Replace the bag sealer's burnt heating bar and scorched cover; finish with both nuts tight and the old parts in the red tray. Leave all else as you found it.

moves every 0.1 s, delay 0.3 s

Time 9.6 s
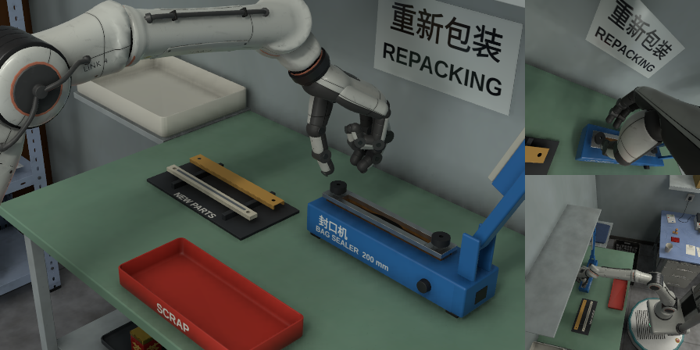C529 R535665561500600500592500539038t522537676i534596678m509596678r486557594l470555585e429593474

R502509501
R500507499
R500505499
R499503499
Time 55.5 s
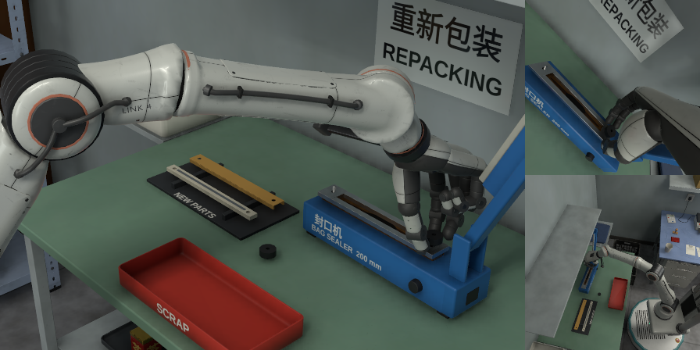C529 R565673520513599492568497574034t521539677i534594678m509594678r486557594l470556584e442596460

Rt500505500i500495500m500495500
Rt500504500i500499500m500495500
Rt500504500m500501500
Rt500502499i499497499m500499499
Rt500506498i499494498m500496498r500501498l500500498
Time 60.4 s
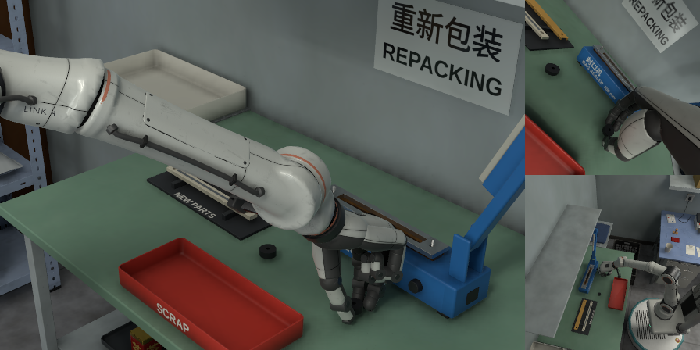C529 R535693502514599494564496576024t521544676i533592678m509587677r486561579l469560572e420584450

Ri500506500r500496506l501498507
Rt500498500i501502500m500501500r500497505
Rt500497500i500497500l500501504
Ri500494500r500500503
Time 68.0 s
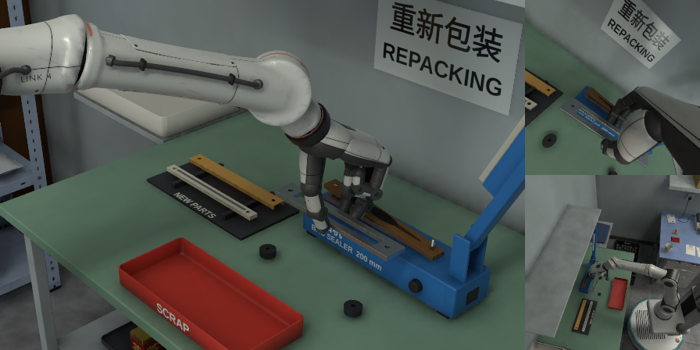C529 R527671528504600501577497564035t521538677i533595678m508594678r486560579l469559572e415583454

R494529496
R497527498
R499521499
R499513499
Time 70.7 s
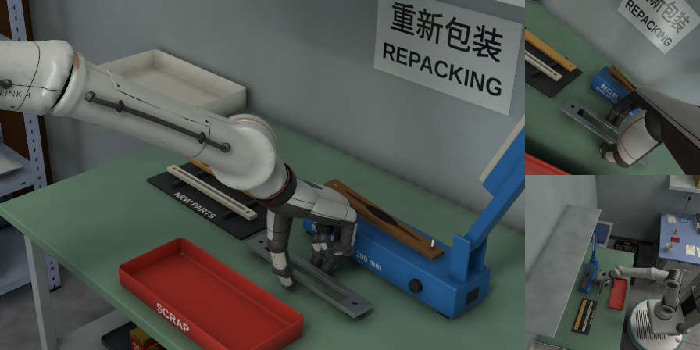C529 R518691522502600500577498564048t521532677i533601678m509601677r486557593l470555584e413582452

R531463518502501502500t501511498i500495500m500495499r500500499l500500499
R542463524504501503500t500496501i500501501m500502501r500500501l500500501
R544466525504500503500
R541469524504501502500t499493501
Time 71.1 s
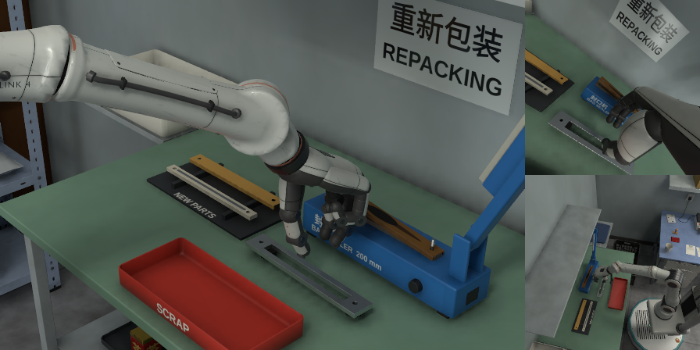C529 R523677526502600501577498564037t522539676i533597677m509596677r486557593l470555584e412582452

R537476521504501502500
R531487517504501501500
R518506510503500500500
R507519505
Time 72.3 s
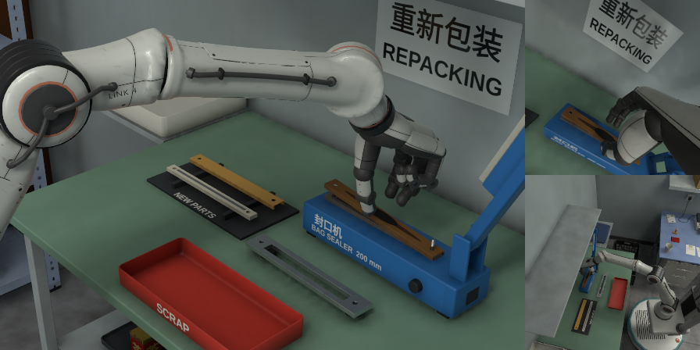C529 R549670541496599509578497563041t521535676i533598678m509598678r486557594l470556585e437594464

R498511499500501500500
R499513499
R499510500
R499509499
R499507499
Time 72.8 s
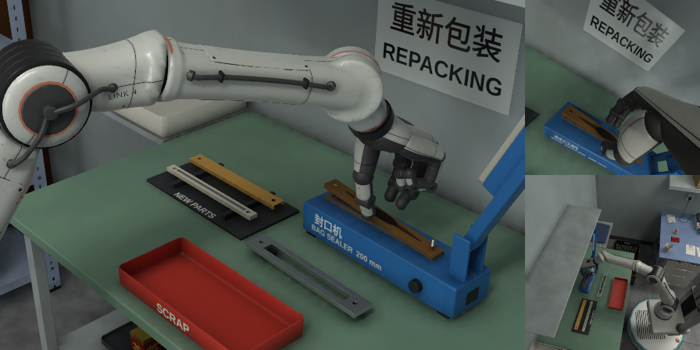C529 R549672541496599509578498563041t521535676i533598678m509598678r486557594l470556585e437594464

R499503499
R499500500
hold
hold
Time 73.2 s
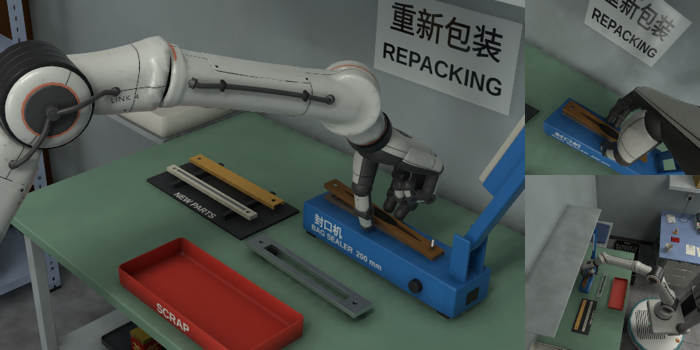C529 R549677541496599509578498562041t521535676i533598678m509598678r486557594l470556585e438594464

Rt500503500i500497500m500497500
Rt500505500i500495500m500495500
Rt500505500i500495500
Rt500504500i500495500m500495500
Rt500504500i500495500m500495500
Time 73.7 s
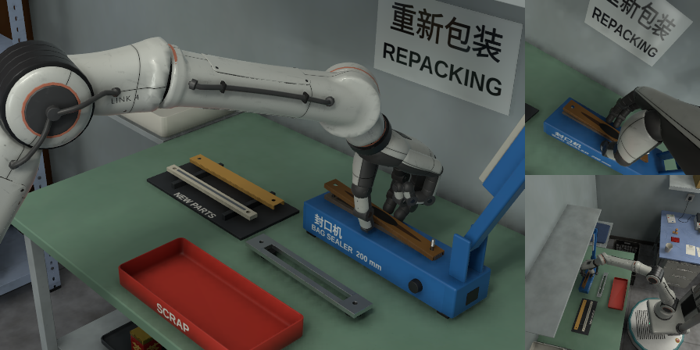C529 R549677541496599509578498562038t521537676i533596678m509597678r486557594l470556585e438594464

Rt500504500i500495500m500495500
Rt500504500i500494500m500495500
Rt500504500i500494500m500495500
Rt500504500i500494500m500495500
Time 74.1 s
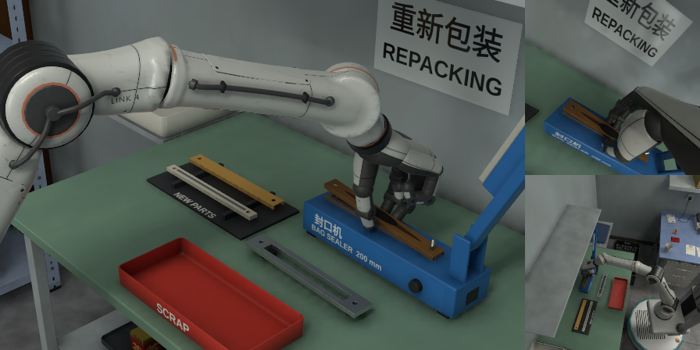C529 R549677541496599509578497562028t521542676i533590678m508591678r486557594l470556585e438594464

Rt500499500i500494500m500501500
Rt500504499i500498499m500498499r500500499l500500499
R499500499t500507498m500497498r500500496l500500497
Rl501500496
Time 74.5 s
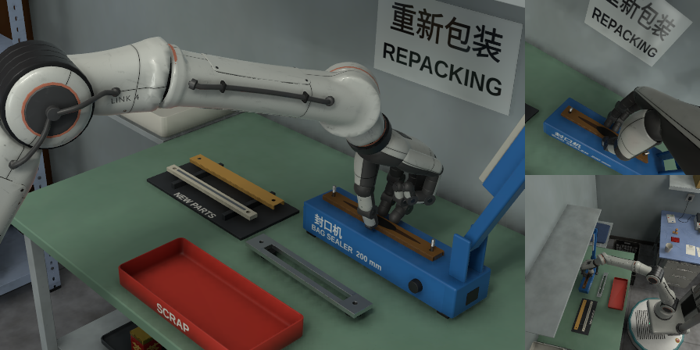C529 R549677541496599509578497562019t522545677i533584679m509586679r486557594l470556585e438594464

Ri499496499m500496499r500500496l501501496
Rt500505499i499497499r500501496
Rl500501498
Ri500499500
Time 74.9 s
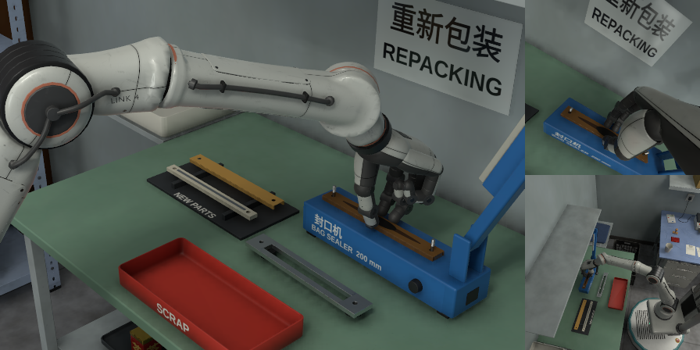C529 R549677541496599509578497562015t521547676i534583678m509585678r486557591l470556582e438594464

Rl500500499
Rt500499500i501504501m500501500r500500501l500500501
Rt500492501i501512501m500508500r500500503l500500502
Rt500487501i501516501m500512500r500498504
Rt500486501i500513500m500511500r500498504l500500502
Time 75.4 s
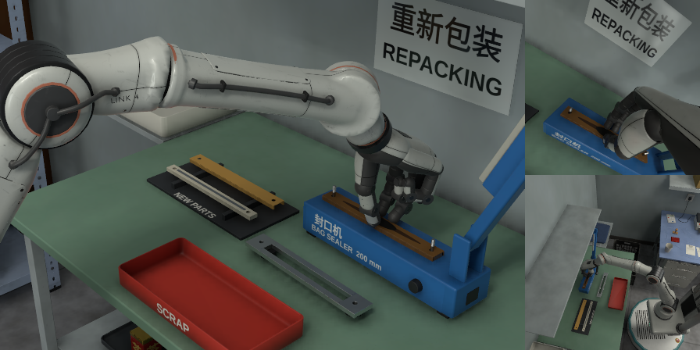C529 R549677541496599509578497562010t522550676i533579677m509584678r486558587l470557579e438594464

Rt500491500r500500503l500500502
Rt500497500r500501502l500500502
Rr500501502l500500502
Rt500501500l501499501
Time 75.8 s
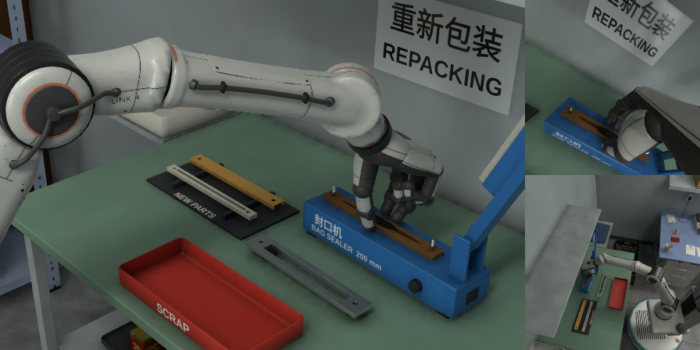C529 R549677541496599509578498562038t521537677i534596678m509596678r486556592l469557581e438594464

Rl501499501
Rl501499501
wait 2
R500499501496501499500
R501499503493502498500
R501499504493503498500
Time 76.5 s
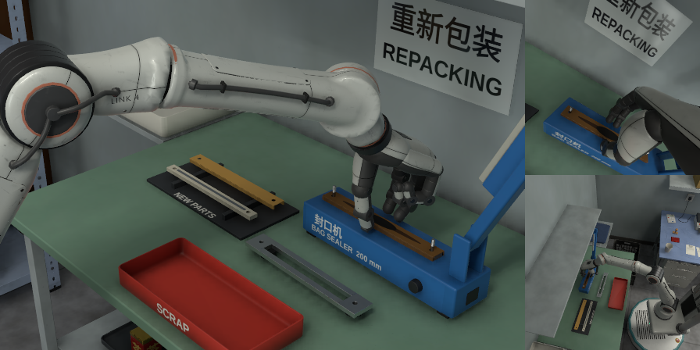C529 R549677541496599509578497562040t522536676i534597678m509597678r486557594l470556584e438594464

R500500503494503499500
R500499501497501499500
hold
hold
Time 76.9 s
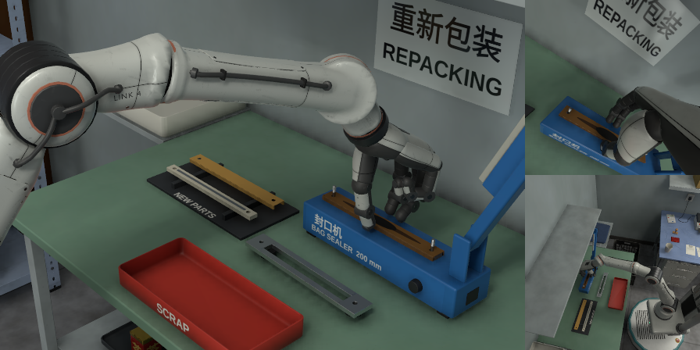C529 R549677542498600500581502559040t522536676i534597678m509597678r486557594l470556584e438595467

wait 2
Rt500504500i500496500m500496500
hold
Rt500504500i500496500m500496500
R498498499t500504500i500495500m500496500
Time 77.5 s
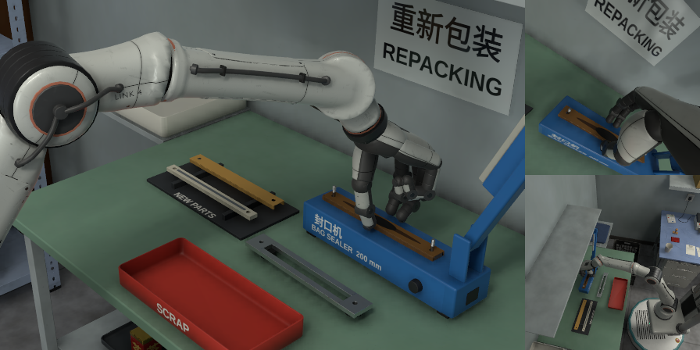C529 R550677542498600499580502559040t522536676i534597678m509597678r486557594l470556584e438596468

Rm500496500
R499497500t500504500i500495500m500496500
Rt500504500i500495500m500496500
R499498500i500495500m500496500
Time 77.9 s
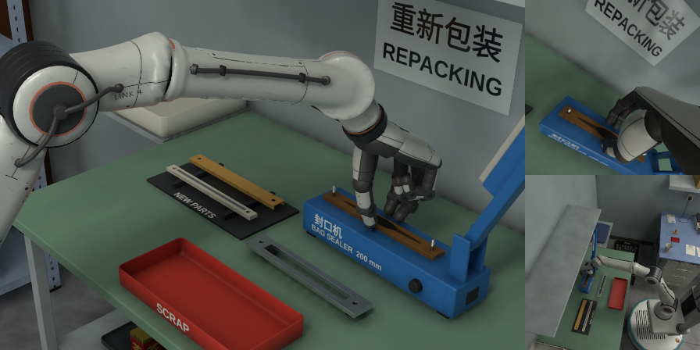C529 R549677542498600499580502559028t522542676i534591678m509591678r486557594l470556584e438595467

R499498499t499504500i500495500m500496500
Rt499504500i500495500m500496500
Rt500504500i500495500m500496500
Rt500504500i500495500m500495500
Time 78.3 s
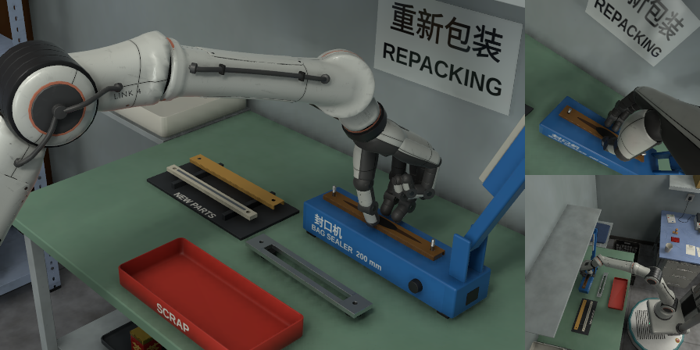C529 R549677542498600499580502559020t522545677i534585678m509587678r486557594l470556584e438595467

Rt500505500i500495500m500495500
Rt500505500i500494500m500495500
Rt500501500i500497500m501500500
Rt500504499i499498499m500498499r500500499
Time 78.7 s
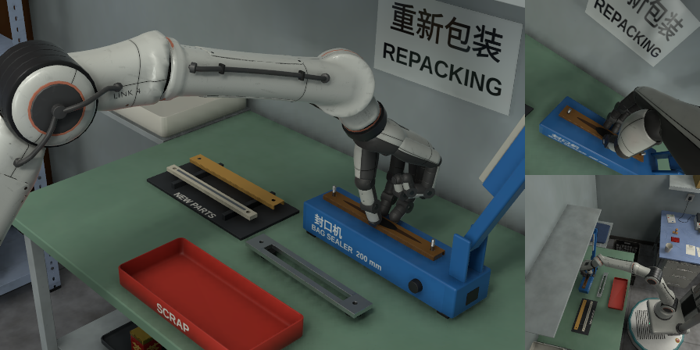C529 R549676542498600499580502559010t521550677i534580678m509582678r486557594l470556584e438595467

Rt501509497i499497498m500497498r500500496l500500497
R500499500t501511496i499496498m499495497l501500496
R500497500t501511496r500500496l501501496
R500492500r500500496l501501496
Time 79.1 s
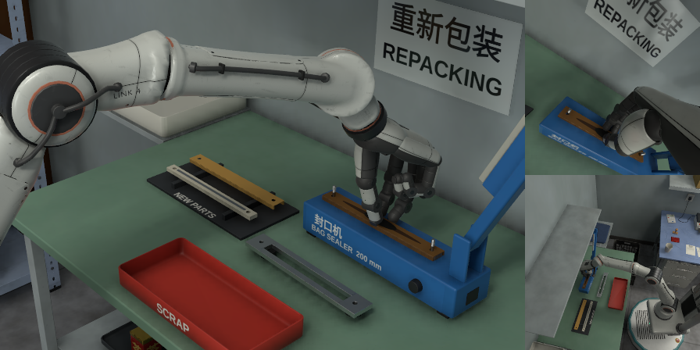C529 R549676542499600499580502559005t521551677i534575678m509580678r486557594l470556584e438595467

R500486500r499500496
R500483500r499500496l500501497
R499484500r500501496l500501497
R499487500
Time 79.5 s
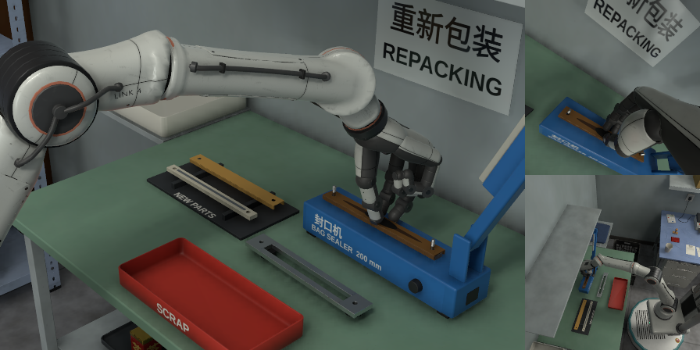C529 R550675542498600499581502559005t521552676i533575678m509580678r486557588l470557579e438595467

R499490499r500501496l500501497
hold
hold
R499499500r499502498l500501498
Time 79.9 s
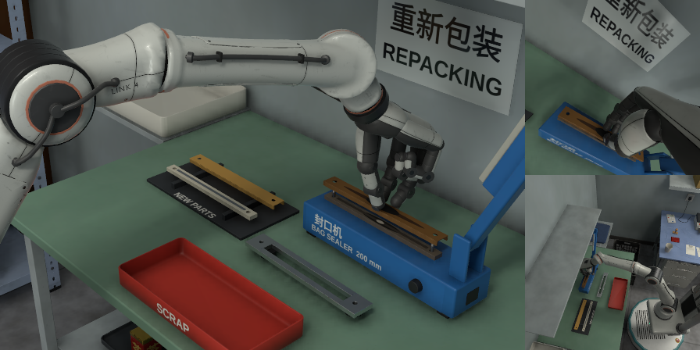C529 R550669542498600499580502559005t521552676i534575678m509581678r486557584l470558576e438595467

hold
hold
Rr500502499
hold
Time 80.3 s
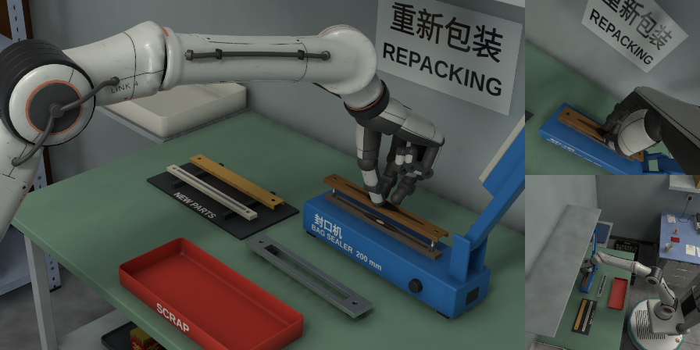C529 R550668542498600499580502559005t521552676i534575678m509581678r486559580l469559573e438595467

hold
R490498494499500500500
R479498488499500501500
R465497482499499502500
R455497477498499502500
R447497473497499503500
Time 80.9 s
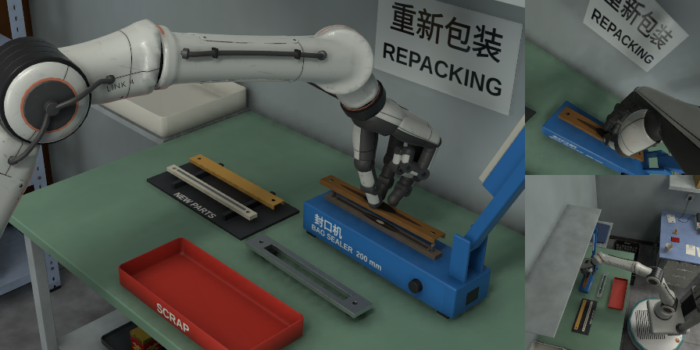C529 R547668540498600498580503559005t521552676i534575678m509581678r486561579l469559572e436594466

R442497470497499504500
R440497468497498505500
R439496468496498505500
R441497469496499505500
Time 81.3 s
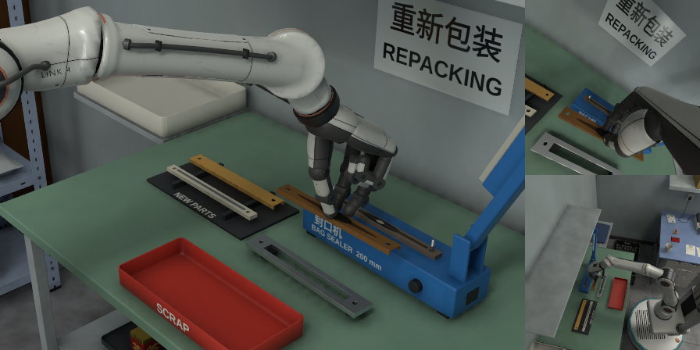C529 R527667530496600496580506560005t521552676i534575678m509581678r486561579l469559572e421585458

R441498470496499505500
R446498472497498505500
R451500475497498505500
R460507479497499504500
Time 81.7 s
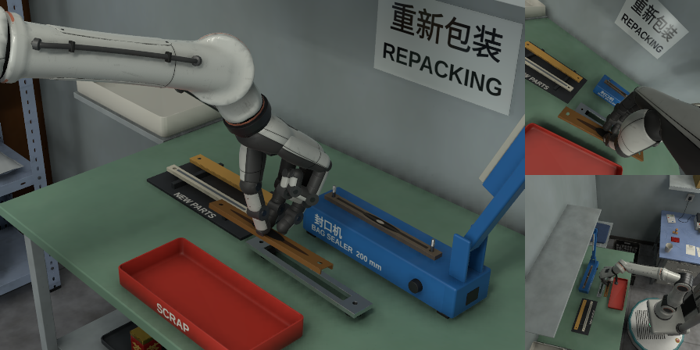C529 R501666516491599492578512561005t521552676i534575678m509581678r486561579l469559572e399580446

R470515484497499504500
R481522490
R489525494
R496521497
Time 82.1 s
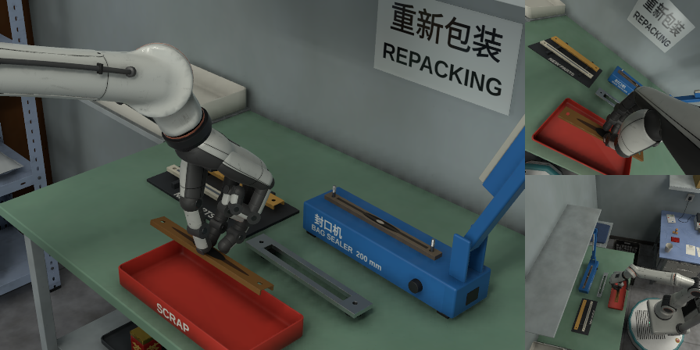C529 R481668506488599489576516562005t521552676i534575678m509581678r486561579l469559572e382581435

R499514499
R500507500
hold
hold
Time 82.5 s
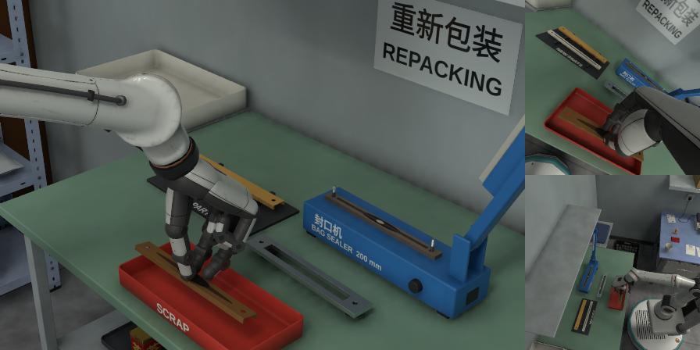C529 R477678504485598488576519563005t521552676i534575678m509581678r486561579l469559572e380582434

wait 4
R501500500
hold
hold
hold
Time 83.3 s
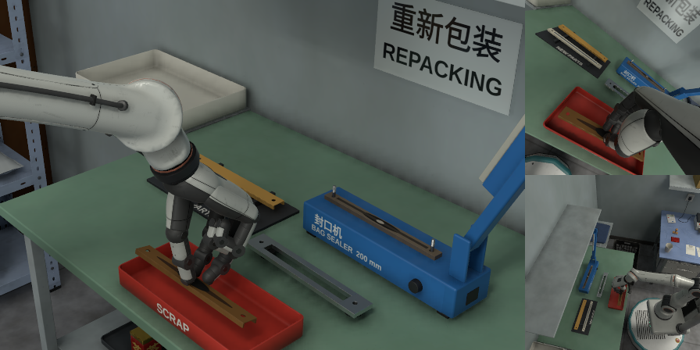C529 R477679504485598488576519563005t521552676i534575678m509581678r486561579l469559572e381582434

R500508499
R500516498
R499520498
R499519499
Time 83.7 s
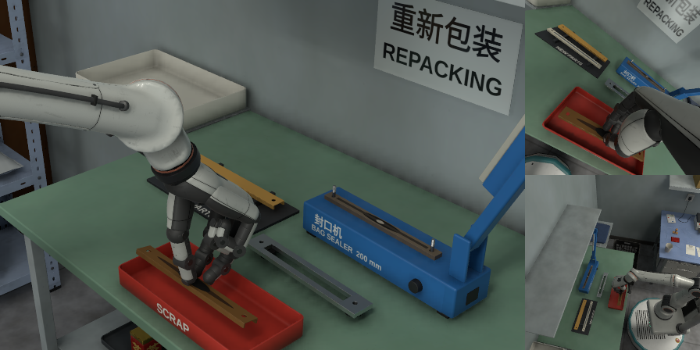C529 R477679504485598488576519563005t521552676i534575678m509581678r486561579l469559572e381581434

R500516500
R500512500
R500506500
hold
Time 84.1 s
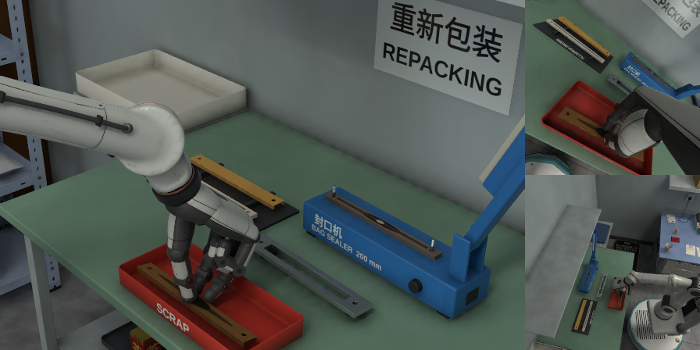C529 R477689504485598488576520562005t521552676i534575678m509581678r486561579l469559572e384581436

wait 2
Rt501506498i499501499m500497498r500499502l501499502
Rt501499499i500508500m500503499r500497509l501497508
Rt501493501i501512501m500507500l501498508
Rt500492501i501511501m500507500r500498511l501498509
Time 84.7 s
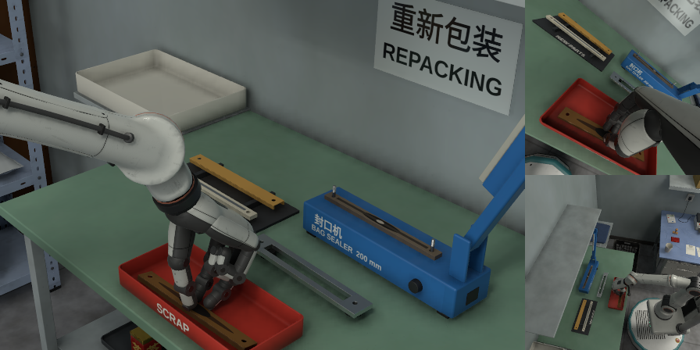C529 R477690504485598488576519562005t521552676i534575678m509581678r486561579l469559572e384581436

Rl501499506
Rr500500503
Rr500500501
Rr500500501
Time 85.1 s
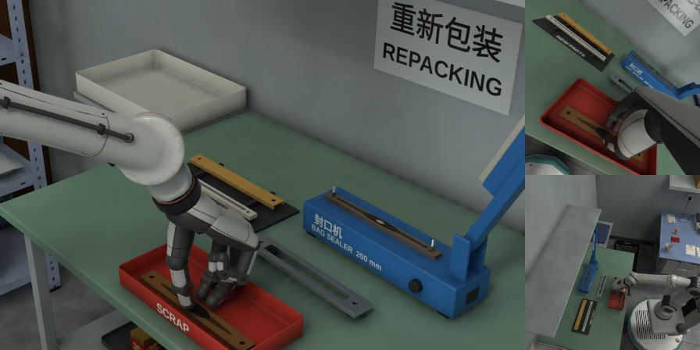C529 R477690504485598488576519562018t521547677i534586678m509587678r486557589l470556581e384581436

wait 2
R500489500
R500478500
R503469501501500500500
R509466503502500501500
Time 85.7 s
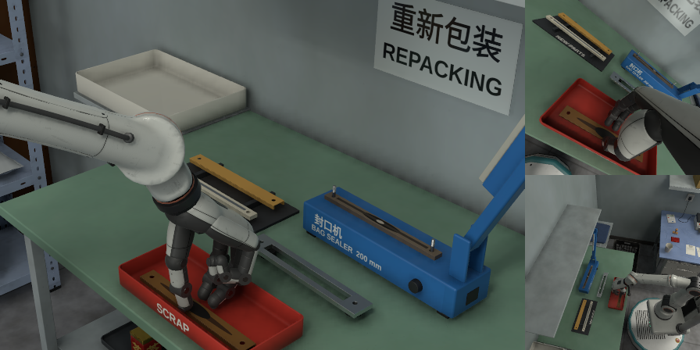C529 R477690504485598488576519562023t521545677i534588678m509589678r486557594l470556585e384581436

R520464509505501503500
R530465513509501504500
R534468514510500504500
R531472513509500504500
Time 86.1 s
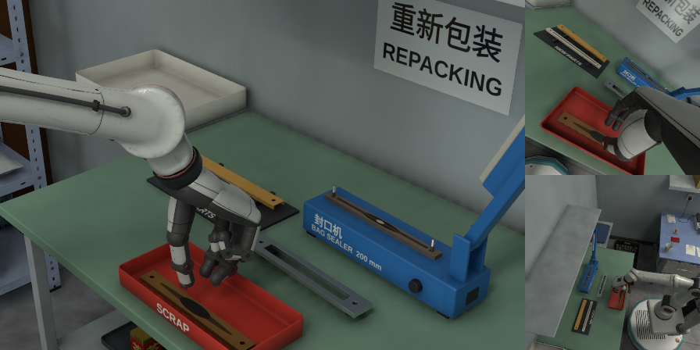C529 R479678504485598490576518563023t521544677i534588678m509589678r486557594l470556585e381581435

R526476511508501503500
R521481509507501502500
R515486507505501501500
R510490504503501501500
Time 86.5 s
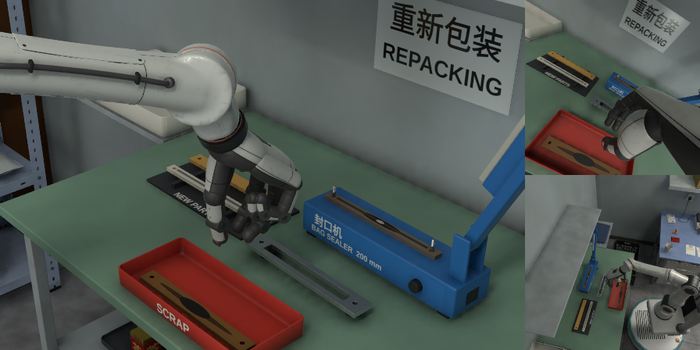C529 R491664511479598502575514565023t521545677i534588678m509589678r486557594l470556585e391580441

R505494502502500500500
R501498500501500500500
hold
hold
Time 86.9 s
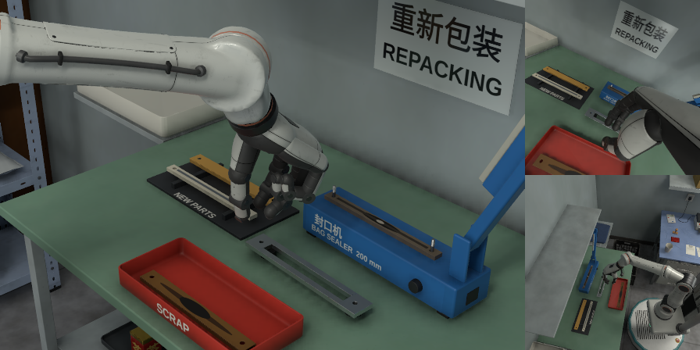C529 R499657515477597510575512565023t521545677i534588678m509589678r486557594l470556585e397580444

hold
Rt500494501i499509502m499495497
Rt499476503i497529504m498479480
Rt500456502i494545502m499475455
Rt501451498i490547496m501482441
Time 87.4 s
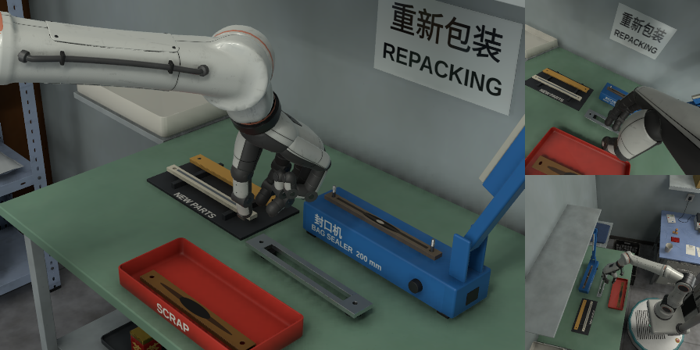C529 R499657515477597511575511565023t521544677i534588678m509589677r486557594l470556585e397580444

Rt501464495i492531494m501495458
Ri494514496m501499480
Rm501499492
Rm501500494
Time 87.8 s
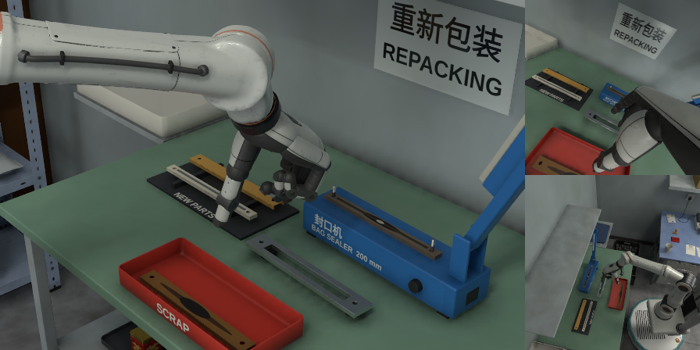C529 R499657515477597511575511565084t521496678i526640679m508561621r486557594l470556585e397580444

hold
hold
hold
R501500501t500502501i500499500
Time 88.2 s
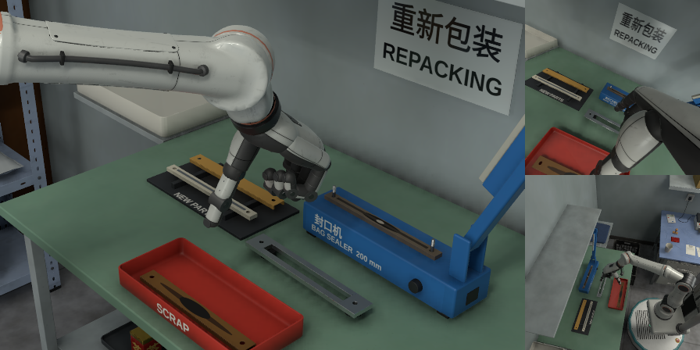C529 R499657515477597510575511565098t521485675i522646677m509562607r486557594l470556585e397580444

R508501504502500501500t500512501i500493501
R518502508504500501500t500517502i500489501
R531503513506500502500t500514500i499492499
R540505519508501503500t500511500i500495498
R548507523510501504500t500511500i500494499
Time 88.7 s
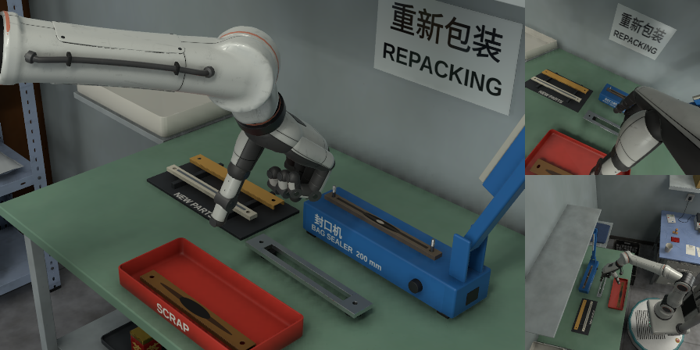C529 R501657516476596512575511565086t522492677i522637680m509562606r486557594l470556585e399580444

R554507525511501504500t500513500i500489500
R555507525512501503500t500511500i500487500
R552506524511502502500t500509499i500488500
R547506521510502502500t500508495i500488493
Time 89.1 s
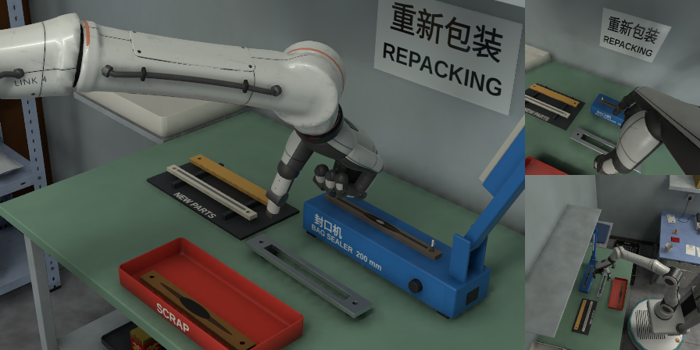C529 R523660527470592525575507566062t522511677i522626678m509562606r486557594l470556585e424585453

R542507519510502502500t500509487i500488486
R532513515508502502500t501509484i502488480
R522519511506501501500t500504491i502490486
R510523505504501499500t501505490i502490493
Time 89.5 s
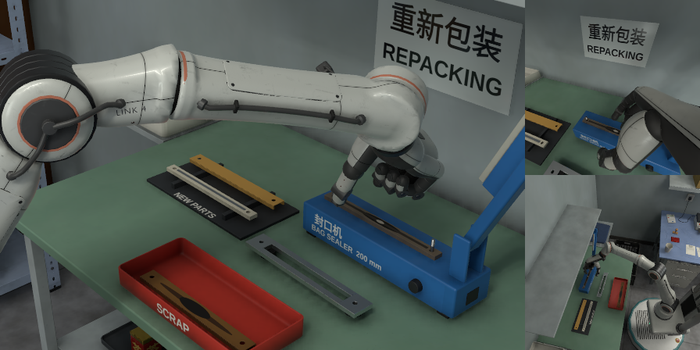C529 R542662536466587536575502566043t522522674i522610674m509562606r486557594l470556585e441594457

R503523501t502509493i501492498
R499518500t502512495
R499512500t500506499i501494498m500500498r500500498l500500499
R499506500t499496499i500499500m499500500r499500500l500499500
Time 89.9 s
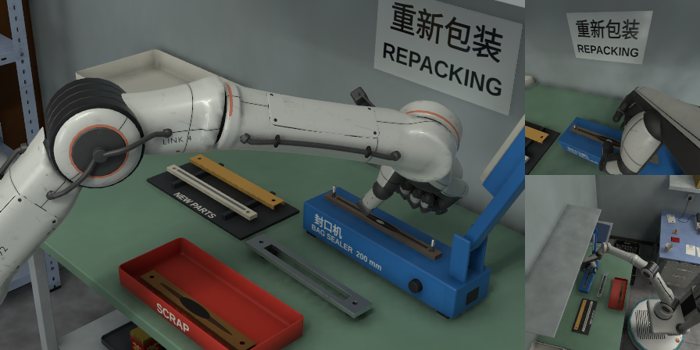C529 R550671540464583542575499566027t523531658i524596657m509562606r486557594l470556585e453604459

Rt500499500l500500501
Rt501502499i500498500m500500501r500500501l500500501
Rt502516495i502487495m500500497r500501497l500501497
Rt501503500i500501501m500501500r501500500l501500500
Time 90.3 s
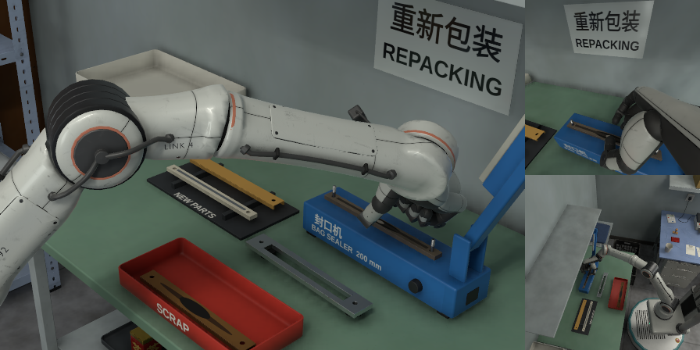C529 R550676541465583543576498565019t523536655i525591656m509562605r486557593l470555584e453604460

Rm500500501r500500501
hold
hold
hold
